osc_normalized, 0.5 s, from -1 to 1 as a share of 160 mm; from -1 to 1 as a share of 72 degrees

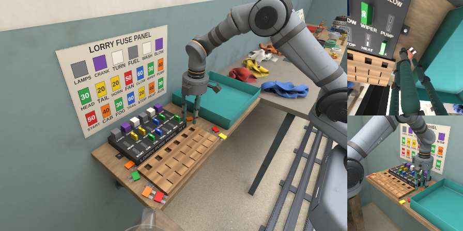R 625 -46 28, 0 0 -100, 90 -43 0, 44. Base. Camera 265 519 542, 50 -62 -61, -76 -65 3

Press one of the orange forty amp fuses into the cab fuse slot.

[-0.003, -0.003, -0.087, 0.006, 0.004, -0.007, 0.47, 0.000, 0.000, 0.000]
